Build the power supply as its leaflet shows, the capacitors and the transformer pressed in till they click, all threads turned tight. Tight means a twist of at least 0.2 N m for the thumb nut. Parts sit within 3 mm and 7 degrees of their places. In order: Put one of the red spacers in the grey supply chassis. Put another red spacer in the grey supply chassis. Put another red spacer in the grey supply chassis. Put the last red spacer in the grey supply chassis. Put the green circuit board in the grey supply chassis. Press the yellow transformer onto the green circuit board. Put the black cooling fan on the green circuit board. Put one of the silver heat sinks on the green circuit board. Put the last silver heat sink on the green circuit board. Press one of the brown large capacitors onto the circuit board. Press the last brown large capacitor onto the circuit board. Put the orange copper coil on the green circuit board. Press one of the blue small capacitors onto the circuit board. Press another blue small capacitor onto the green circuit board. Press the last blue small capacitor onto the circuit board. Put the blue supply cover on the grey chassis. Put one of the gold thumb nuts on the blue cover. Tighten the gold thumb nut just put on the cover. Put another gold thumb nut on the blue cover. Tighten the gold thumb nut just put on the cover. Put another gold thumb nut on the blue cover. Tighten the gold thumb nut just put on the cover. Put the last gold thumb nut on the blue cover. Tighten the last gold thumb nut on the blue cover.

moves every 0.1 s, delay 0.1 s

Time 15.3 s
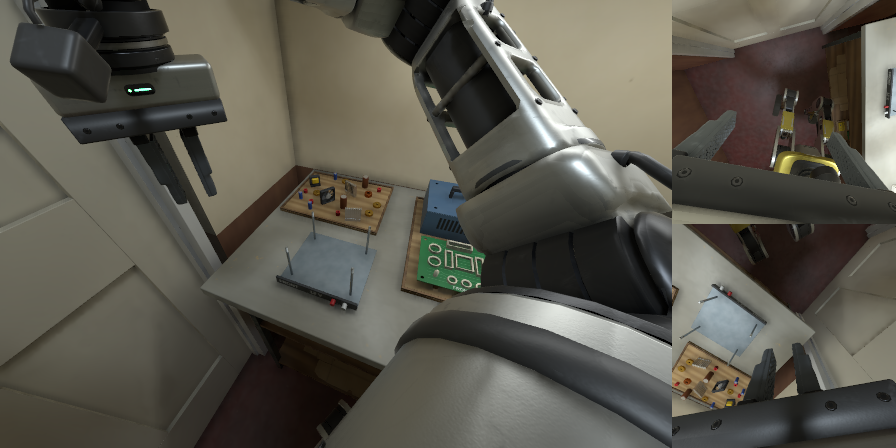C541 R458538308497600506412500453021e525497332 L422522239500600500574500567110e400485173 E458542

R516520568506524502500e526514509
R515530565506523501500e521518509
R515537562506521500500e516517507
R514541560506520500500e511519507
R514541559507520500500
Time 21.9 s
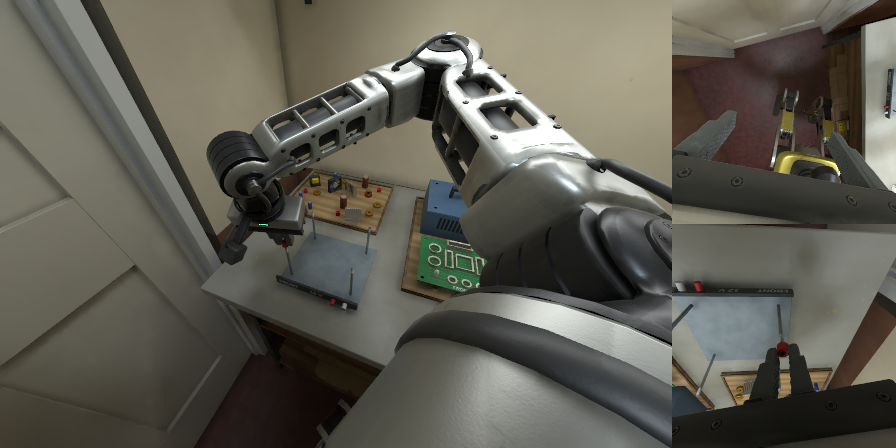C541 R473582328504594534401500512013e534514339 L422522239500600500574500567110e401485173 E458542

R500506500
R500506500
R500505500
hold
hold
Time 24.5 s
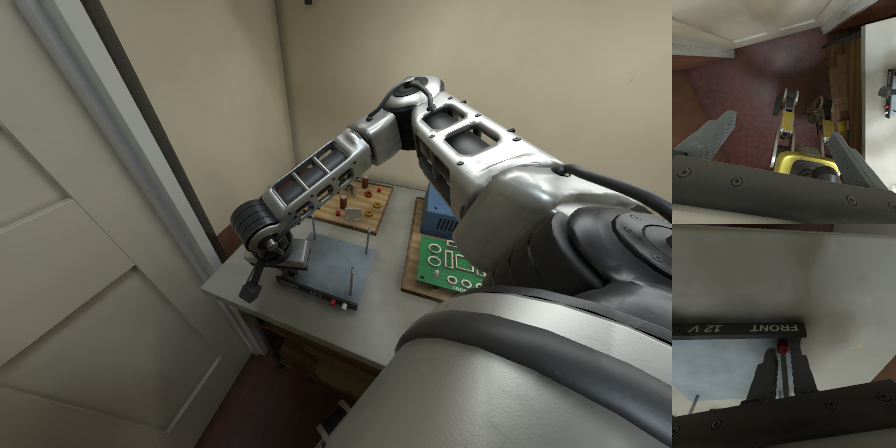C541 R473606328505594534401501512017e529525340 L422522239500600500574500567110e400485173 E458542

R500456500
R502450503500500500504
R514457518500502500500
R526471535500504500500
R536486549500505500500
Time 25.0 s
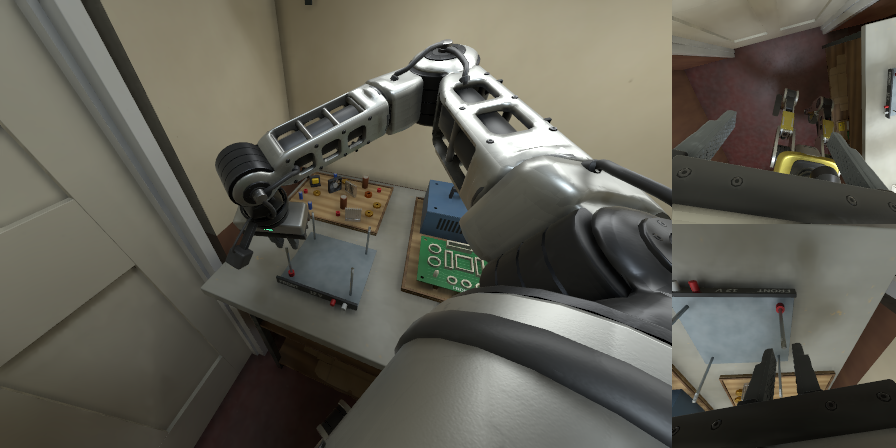C541 R475584331505594534401500513021e537516340 L422522239500600500574500567110e401485173 E458542

R541496556500506500500e552507493
R543502558500506500500e548508490
R543504558500506500500
R543508558500506500500
R543511558500507499500
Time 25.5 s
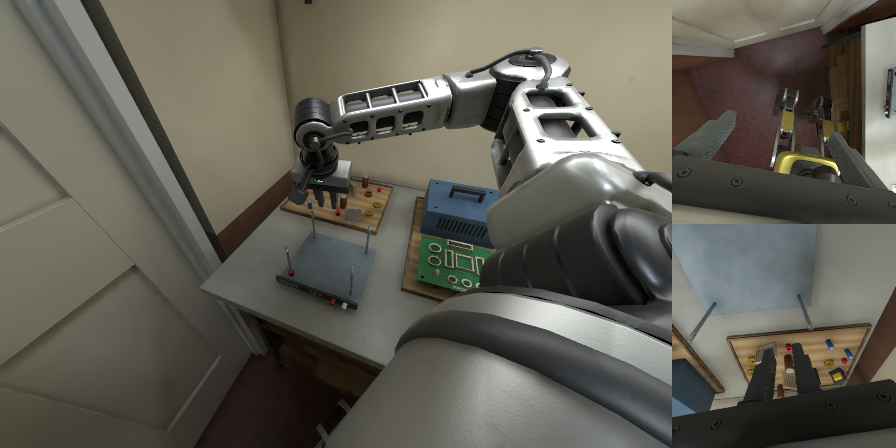C541 R496581360507594533403500523021e563519336 L422522239500600500574500567110e401485173 E458542

R542512558501507499500
R542512557501506500500
R542512557501506500500
R542512558500506500500e496501502
R541512558500506500500
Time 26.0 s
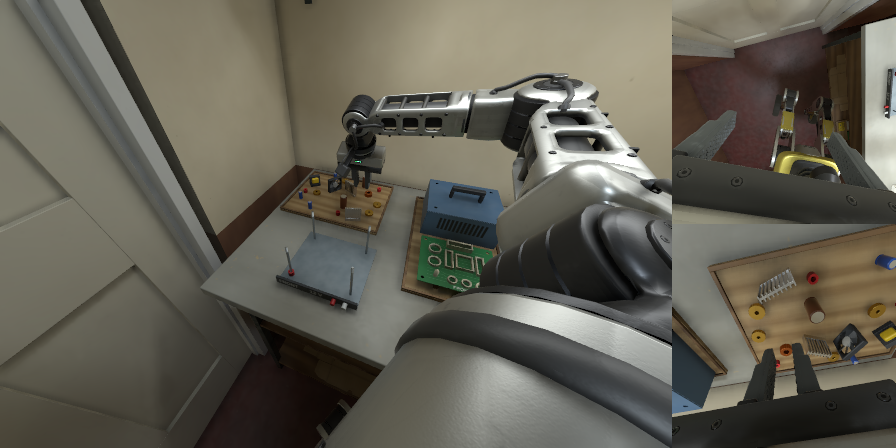C541 R519587390512594532406500534021e572525333 L422522239500600500574500567110e400485173 E458542

R538513554501505500500
R526521538501504500500
R513526520
R503523508
R499515502
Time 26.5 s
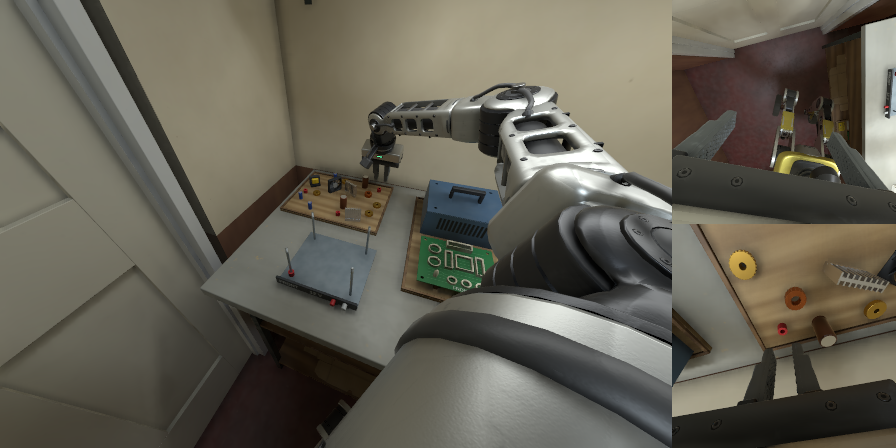C541 R536597413514594530409500542021e565528336 L422522239500600500574500567110e400485173 E458542

R498507500
hold
hold
hold
hold
R500507500
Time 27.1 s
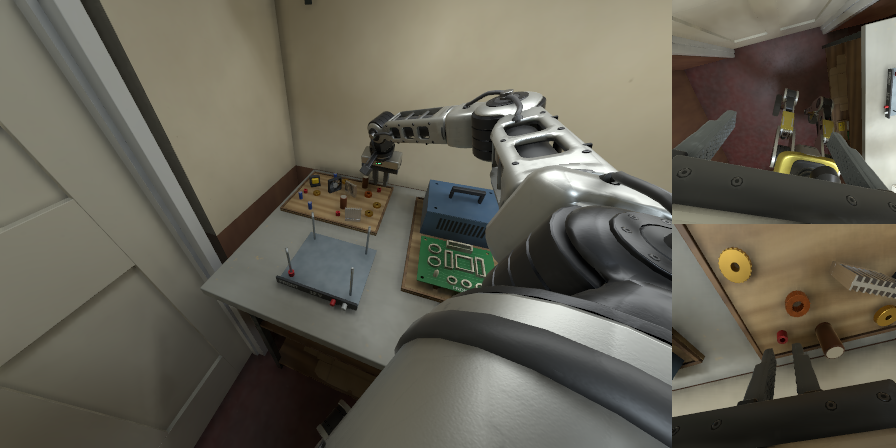C541 R536601414514594531409500542021e563529337 L422522239500600500574500567110e400485173 E458542

R500513501500501500500
R500513501
R499508500
R499505499
R500503500
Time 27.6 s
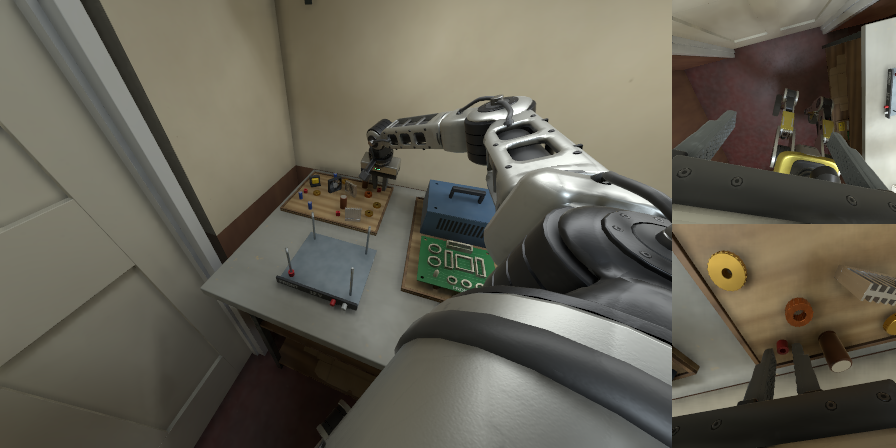C541 R536606414514594531410500543021e562531337 L422522239500600500574500567110e400485173 E458542

hold
R500500500
hold
R500500500500500500488
hold
hold
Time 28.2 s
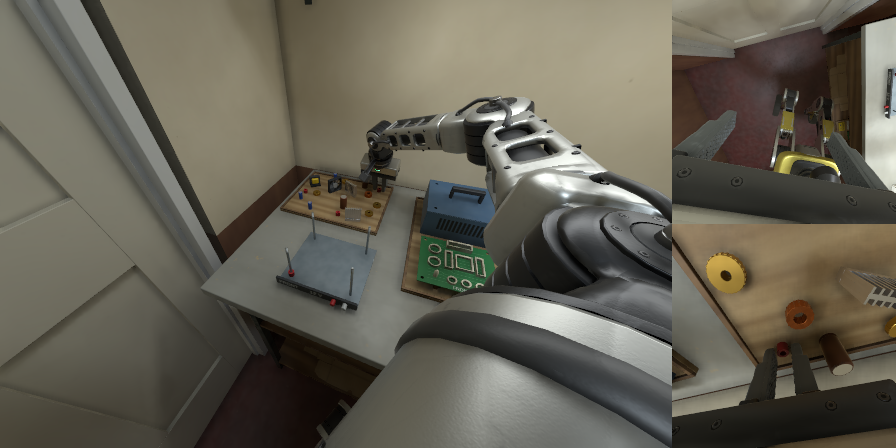C541 R536607414514594531409500543013e562531337 L422522239500600500574500567110e400485173 E458542

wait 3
R500498500
R500494500
R500483500
R500471500
R499458498
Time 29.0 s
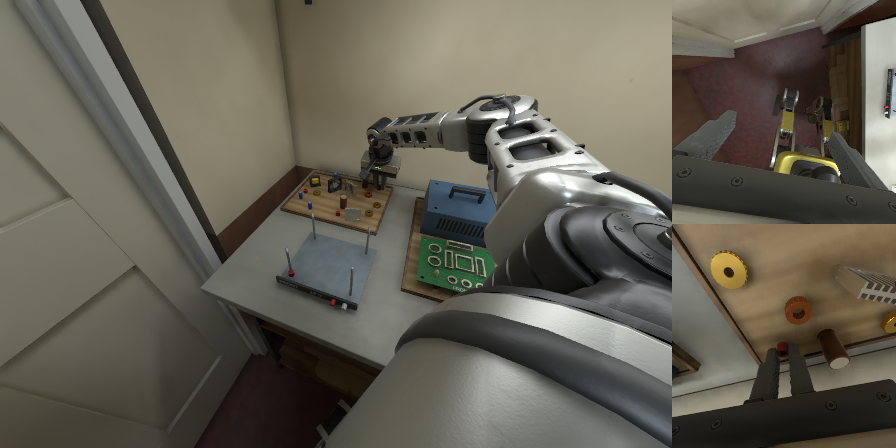C541 R536603414514594531409500542013e562530337 L422522239500600500574500567110e400485173 E458542

R498451493500502500500
R494455475500506500500
R490467456500511499500e524490488
R486482441500515499500e524495487
R484495432499517500500e520501489
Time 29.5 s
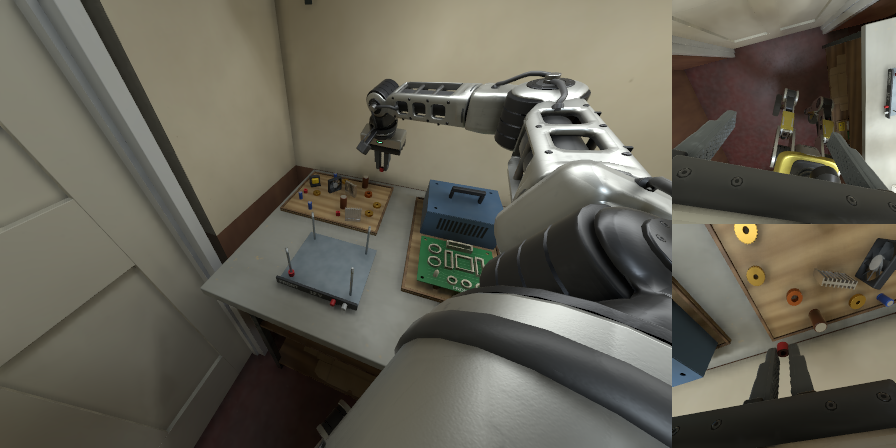C541 R534583406516594530412500548013e572524333 L422522239500600500574500567110e400485173 E458542

R483501428499517500500e514503492
R483502428499517500500
R483502428499518500500
R483502430499517500500
R485502439499515500500
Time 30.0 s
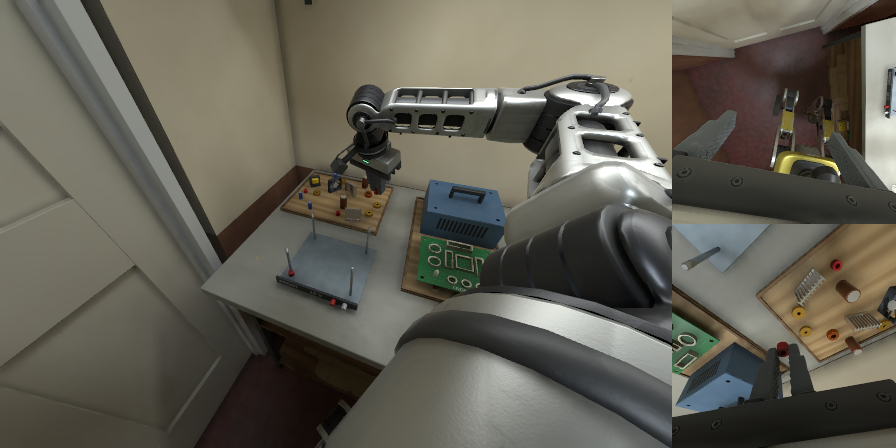C541 R525580367525594524432499574013e579524329 L422522239500600500574500567110e400485173 E458542

R488502450498512500500
R492501464498509500500
R495501478499506500500
R497502489
hold
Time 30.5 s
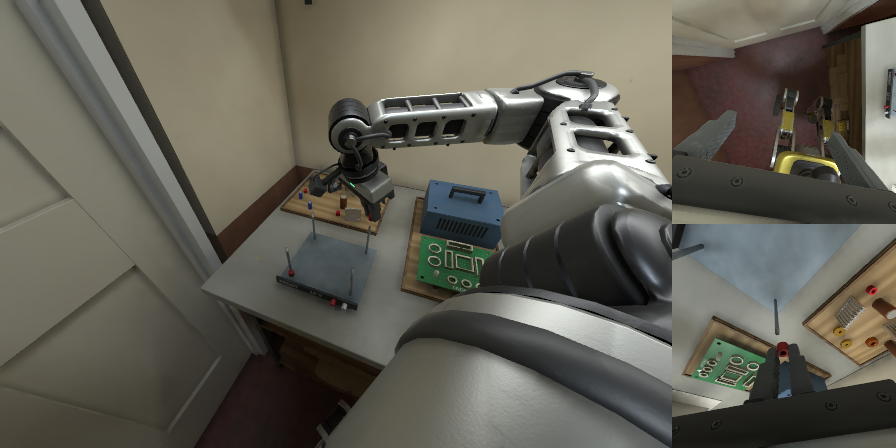C541 R520580345529594518448500585013e575523331 L422522239500600500574500567110e400485173 E458542

hold
R500500500
hold
R500502500
R499505500
R499506500
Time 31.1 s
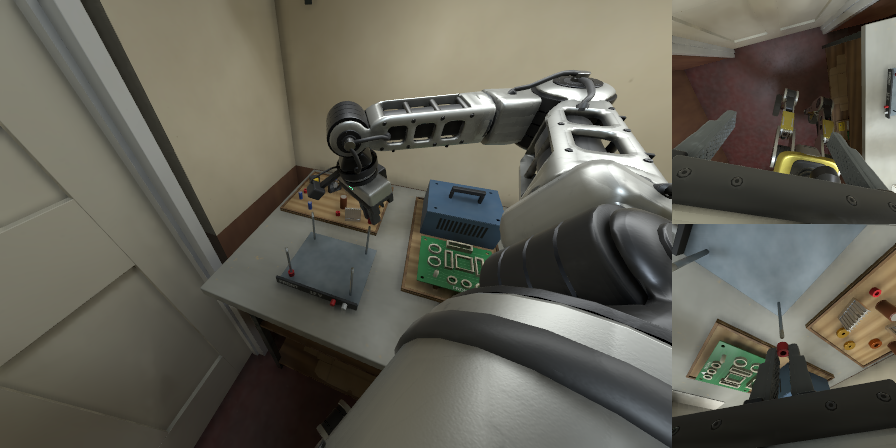C541 R519581343529594518449500586013e575523331 L422522239500600500574500567110e400485173 E458542

R499506500
R499506500
R500506500e499497500
R500505500
R500505500
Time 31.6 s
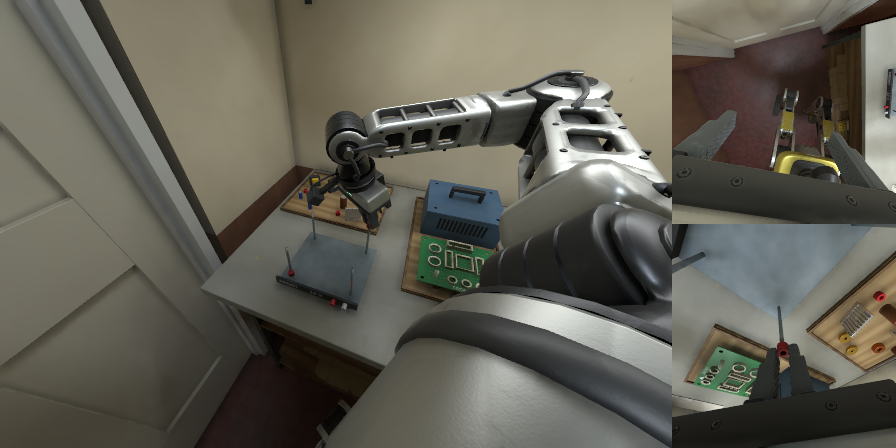C541 R519584343529594518449500586013e574523331 L422522239500600500574500568110e400485173 E458542

R500506500
R500504500
hold
hold
R500505500
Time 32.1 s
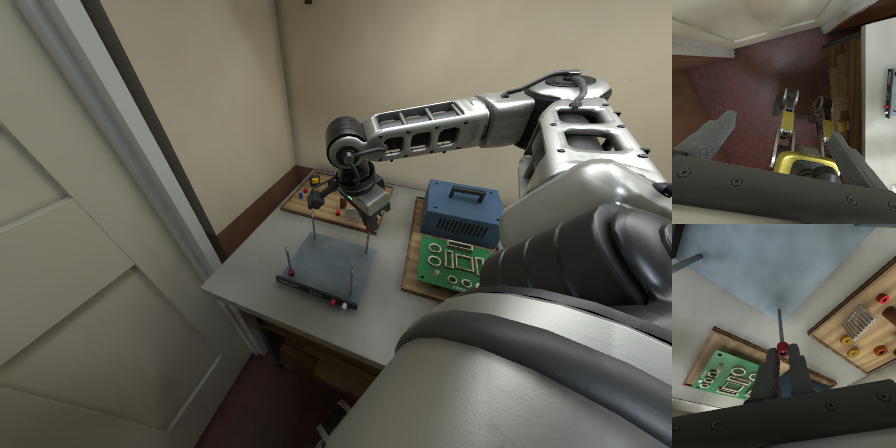C541 R519586343529594518449500586013e574523331 L422522239500600500574500567110e401485173 E458542

R500511500
R500519500
R500526500
R500530500
R500531500
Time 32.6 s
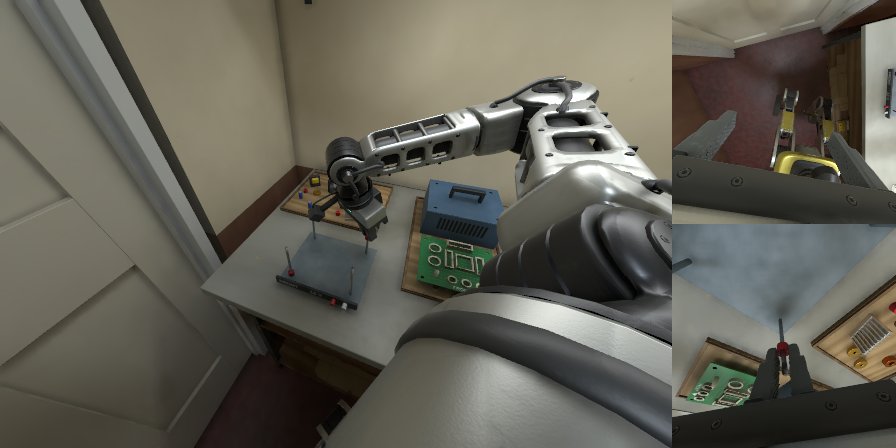C541 R519595343530594518449500586013e573525332 L422522239500600500574500567110e401485173 E458542

R500527500
R500522500
R500514500
R500507500
hold
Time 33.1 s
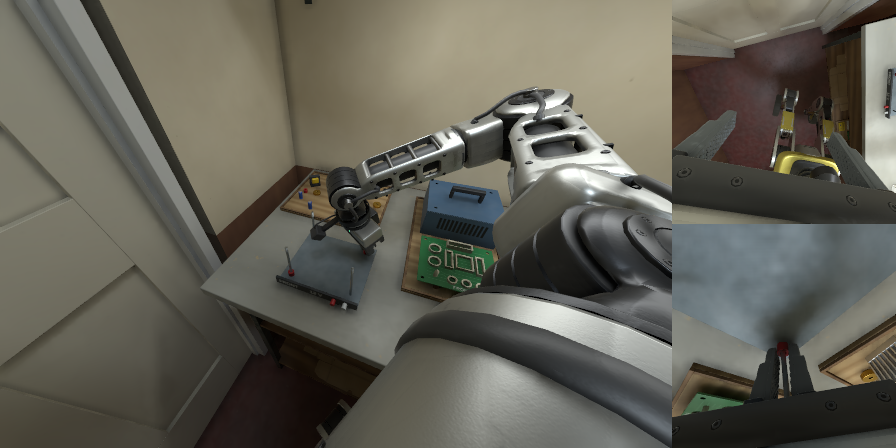C541 R519606343529594518449500586013e570528334 L422522239500600500574500567110e400485173 E458542

R500501500500500500510
R500500500500500500504
hold
hold
hold
R500498500
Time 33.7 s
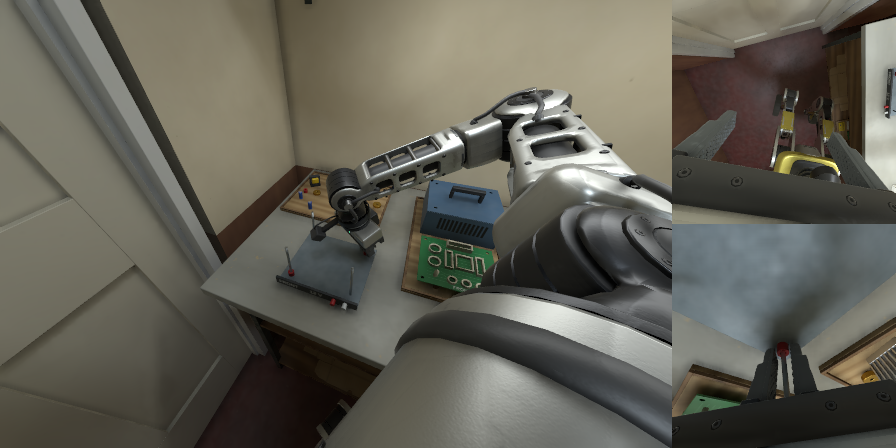C541 R519607343529594518448500586017e569528334 L422522239500600500574500567110e400485173 E458542

R500493500
R500482500
R500471500
R500458500e508489495
R499451502499499501504e509487494
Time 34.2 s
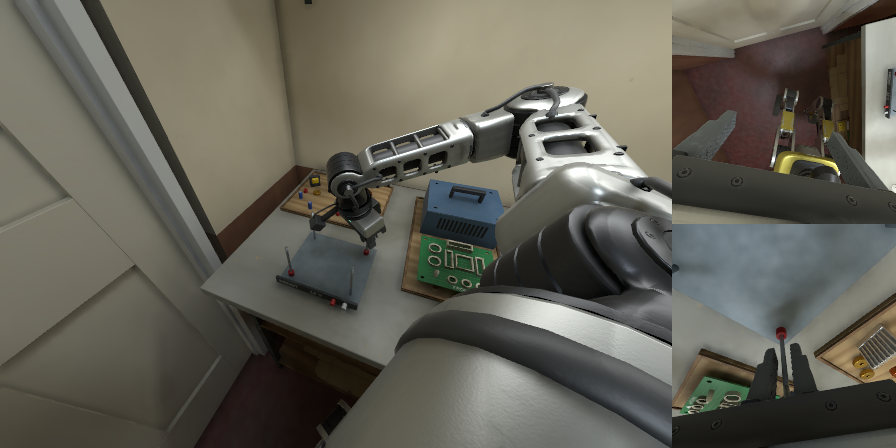C541 R519599343529594518448500586017e572527333 L422522239500600500574500567110e400485173 E458542

R492457514495492506500
R484471529491484512500
R477490543485477517500
R474507549481473518500
R476516547481474516500
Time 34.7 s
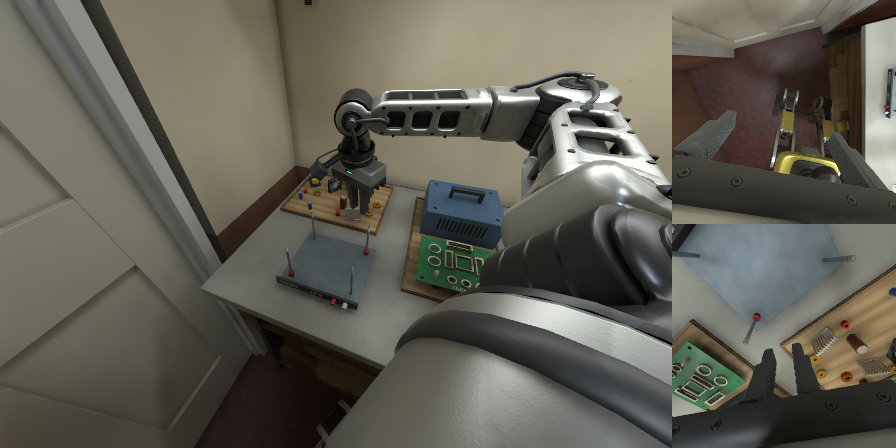C541 R511582357507600505428502570021e576524330 L422522239500600500574500567110e400485173 E458542

R479518541483477513500
R482518536484479511500
R485519530485482508500
R487520525487485506500
R491518517491490504500
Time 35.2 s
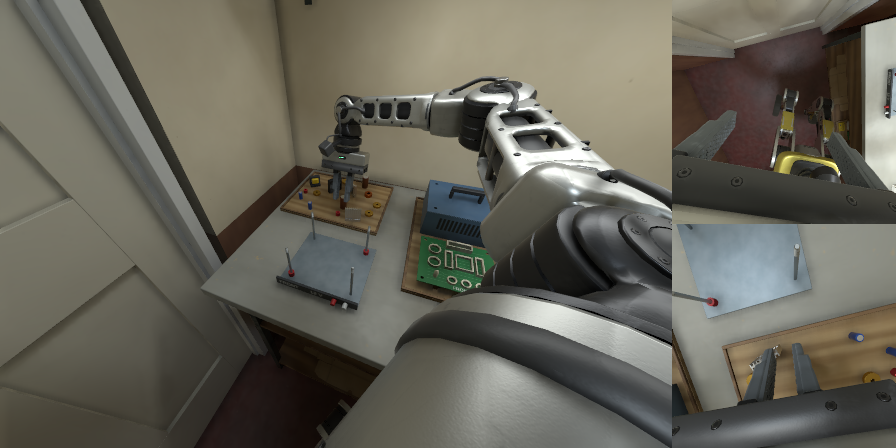C541 R501591376490596473407501537021e558526338 L422522239500600500574500567110e400485173 E458542

R496514508496495502500
R499508502
hold
hold
hold
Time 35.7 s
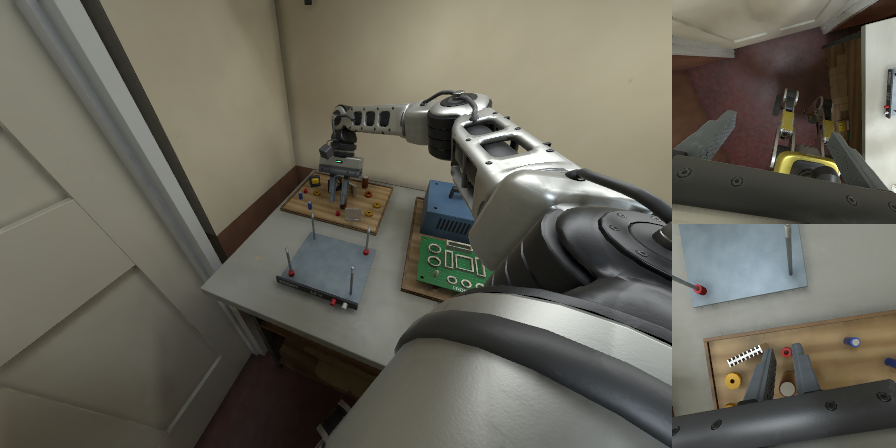C541 R499596379490594467405500530021e547530340 L422522239500600500574500567110e400485173 E458542

R501508500
R501516500
R500521500
R499520501
R500515500
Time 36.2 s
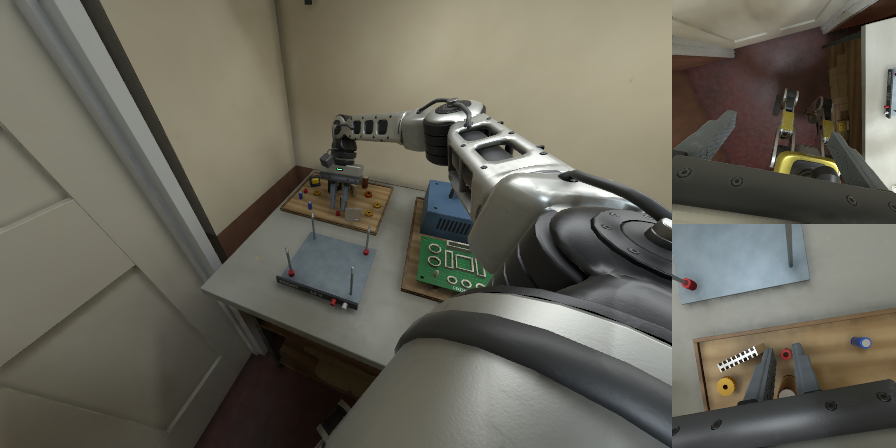C541 R500603379490594467405500531021e546533341 L422522239500600500574500567110e400485173 E458542

R500509500
R500504500
R500503500
Re498497501
hold
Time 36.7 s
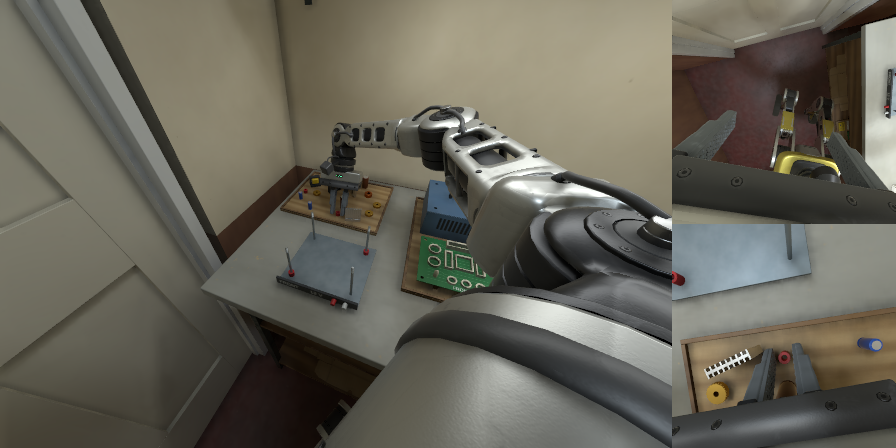C541 R500607379490594467405500530021e545535341 L422522239500600500574500567110e400485173 E458542

hold
hold
R500500500500499500488
hold
hold
hold
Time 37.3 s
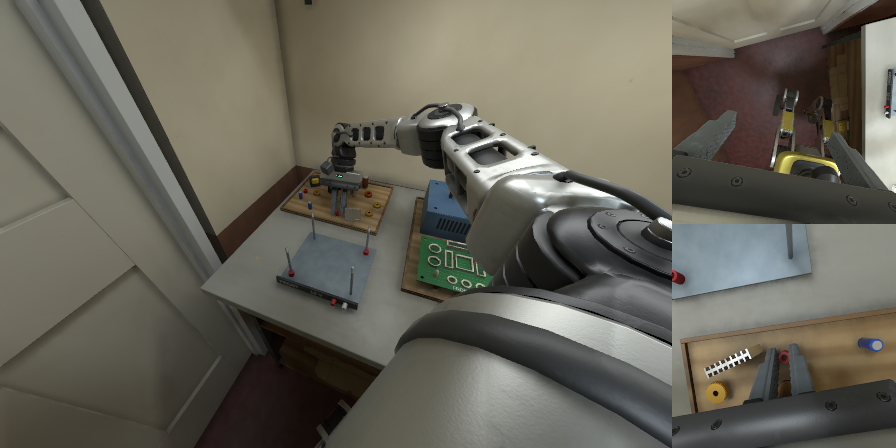C541 R500607380490594467405500530014e544534341 L422522239500600500574500567110e400485173 E458542

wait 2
R500497500
R500492500
R500477500
R500462499
R501451495
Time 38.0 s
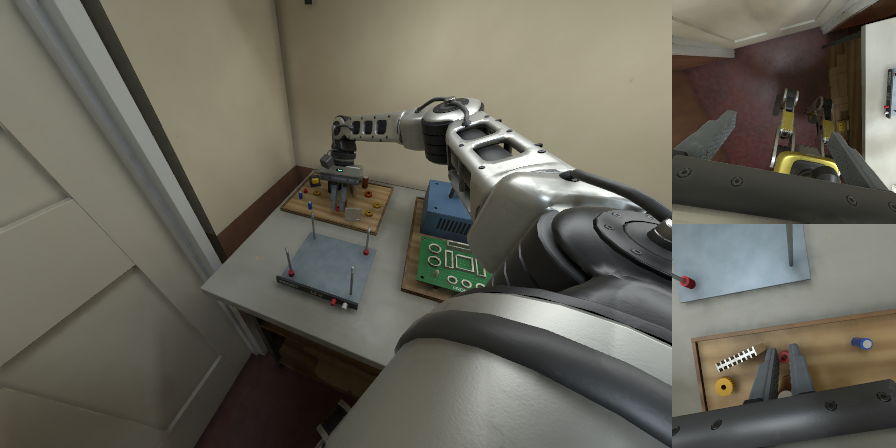C541 R500600379490594467405500530014e546532341 L422522239500600500574500567110e400485173 E458542

R502450487
R503463471500499500500
R505478455
R506489443499498500500
R507495435
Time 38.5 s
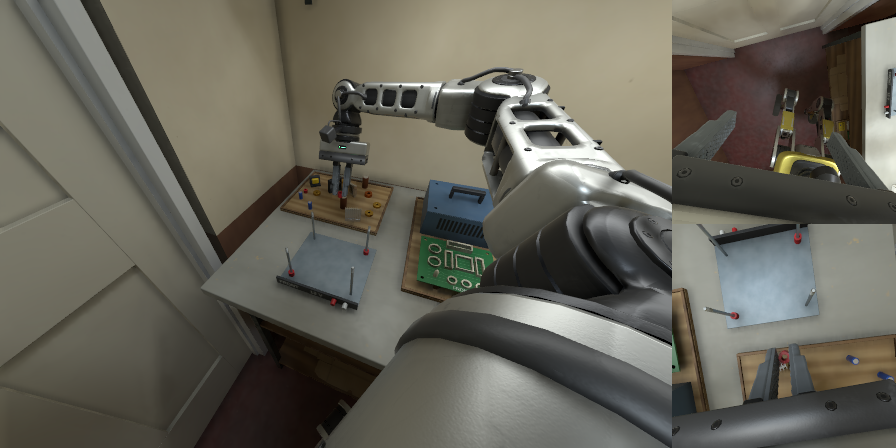C541 R501581365490594468404500529014e560524337 L422522239500600500574500567110e400485173 E458542

R507499429499498500500
R508501427499498500500
R508501430
R507501436499498500500
R505501449
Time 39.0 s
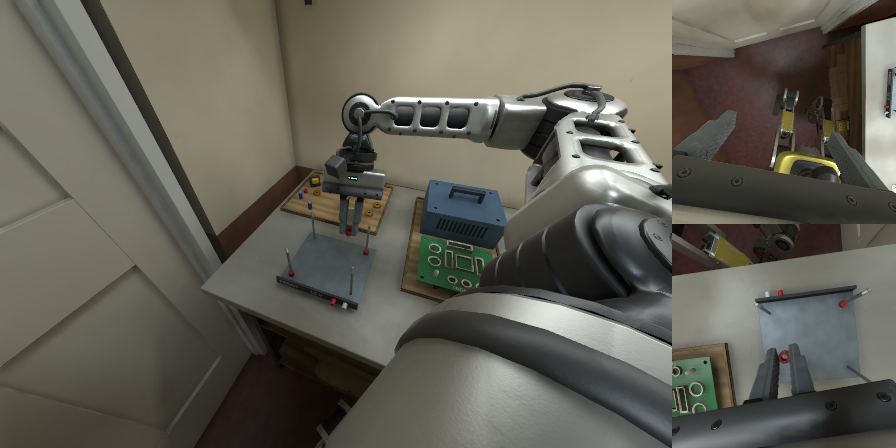C541 R505580328492594468403500526014e579527329 L422522239500600500574500567110e400485173 E458542

R503501465
R502500481
R501500492
hold
hold
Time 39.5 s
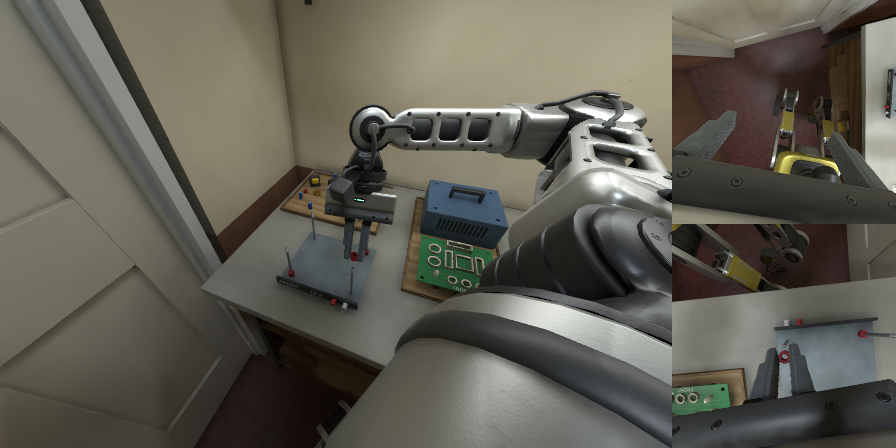C541 R507580315492594467403500524014e583528326 L422522239500600500574500567110e400485173 E458542

hold
R500501499
R499503498
R499504496500499500500
R499503495
R499503496
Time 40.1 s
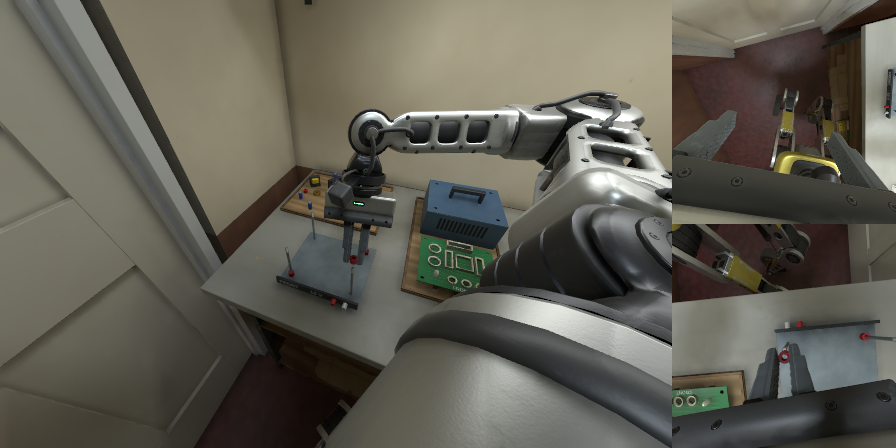C541 R507582314492594467403501524014e583528326 L422522239500600500574500567110e400485173 E458542

R499504496
R500505498
R500505499
R500506500
R500506500
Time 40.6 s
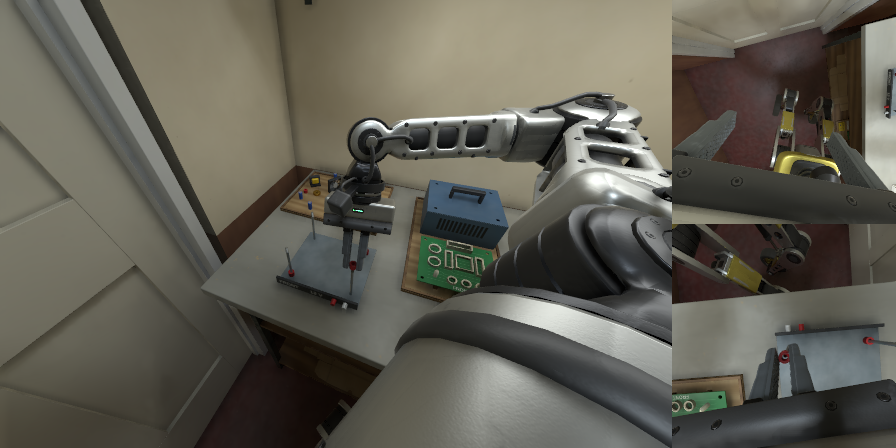C541 R506584313492594467403500524014e583529326 L422522239500600500574500567110e400485173 E458542

R500506500
R500505500
hold
hold
hold
R500504500
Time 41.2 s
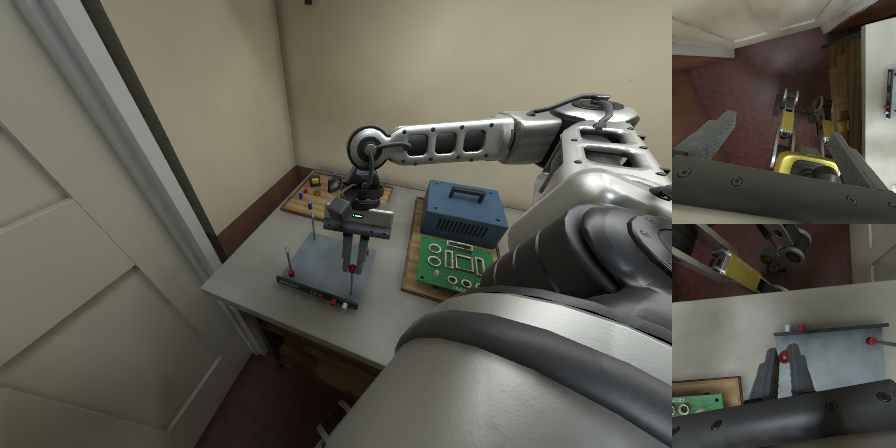C541 R506586313492594467403500523014e582529326 L422522239500600500574500567110e400485173 E458542

R500510500e499498501 Le501500500
R500519500e498499502
R500526501e497501502
R501531500499499500500
R500531500
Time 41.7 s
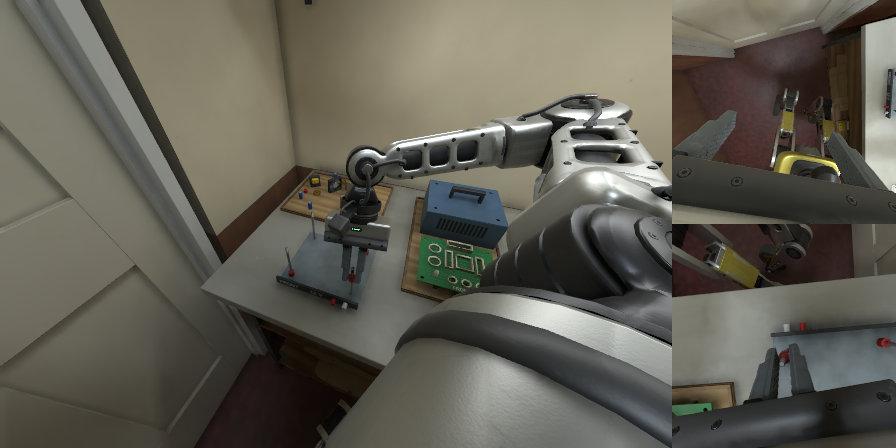C541 R506595313493594467403501523014e581529327 L422522239500600500574500567110e401485173 E458542

R500527500
R500521500
R500513500
R500507500
hold
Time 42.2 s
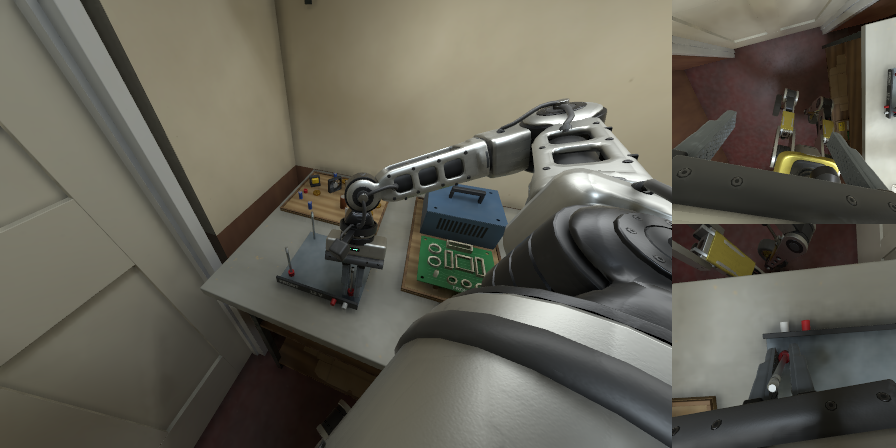C541 R506607313493594466403501523014e578531329 L422522239500600500574500567110e401485173 E458542

R500501500500500500510
R500500500500500500503
R500499500
R500496500
R500489500
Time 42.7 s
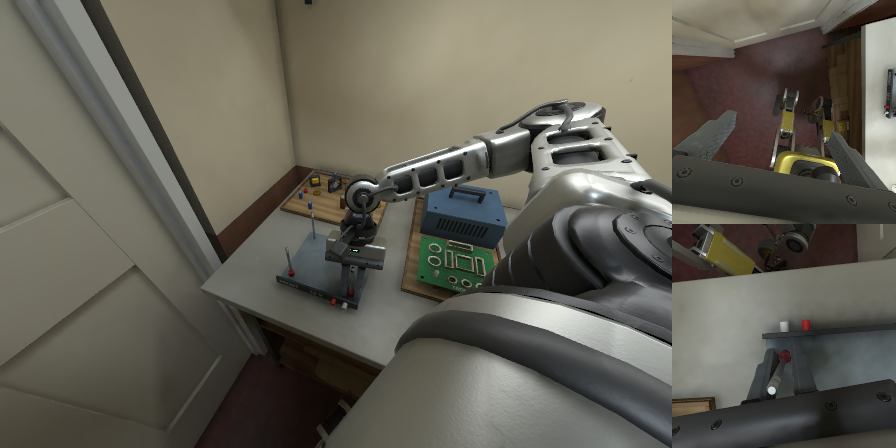C541 R506607313493594466403501523017e578531329 L422522239500600500574500567110e401485173 E458542

R500474500
R500458501
R499449503501500500500
R497449509502499500504
R489465532506497499500
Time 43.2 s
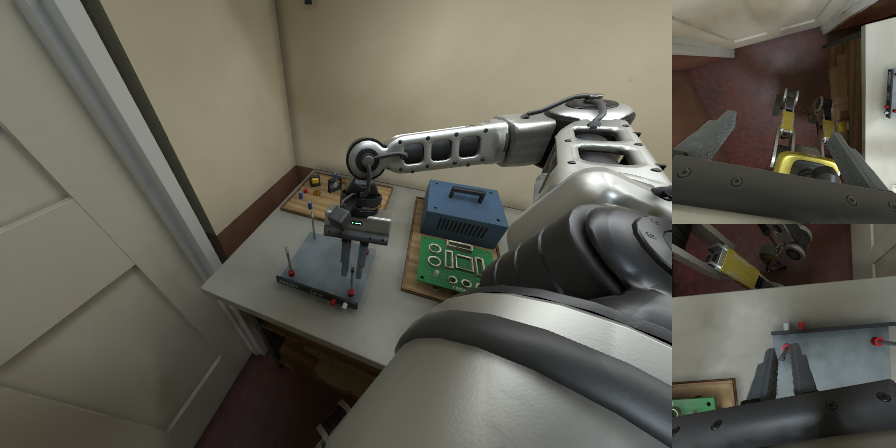C541 R506591313492594467403500523017e582529327 L422522239500600500574500567110e401485173 E458542

R481483556511495497500e472483517
R476496569513494497500e465481519
R476501572514493498500
R476505572515493498500
R476509572515493498500
